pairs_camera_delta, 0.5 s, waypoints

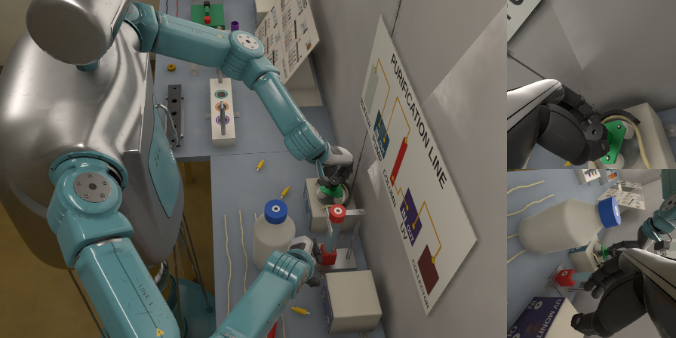R 131 219 1077, 46 57 68, 0 -77 64, 36, tips 15 21 125, 21 72 126, 4 71 125. L 207 30 1282, 0 63 77, -85 40 -33, 22, tips 16 -28 124, 22 -66 126, 4 -64 125. Base. Camera 1146, 1 -64 -77

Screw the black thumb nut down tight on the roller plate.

R: position x=+0 y=+0 z=+0 thumb thumb_x=+0 thumb_y=+0 thumb_z=+0 index index_x=+0 index_y=+0 index_z=+0 middle middle_x=+0 middle_y=+0 middle_z=+0 | L: position x=-1 y=+0 z=-1 rotation rx=-0.4 ry=+21.9 rz=+26.5 grip=-15 thumb thumb_x=+1 thumb_y=-18 thumb_z=-6 index index_x=-1 index_y=+14 index_z=-4 middle middle_x=+1 middle_y=+6 middle_z=-2
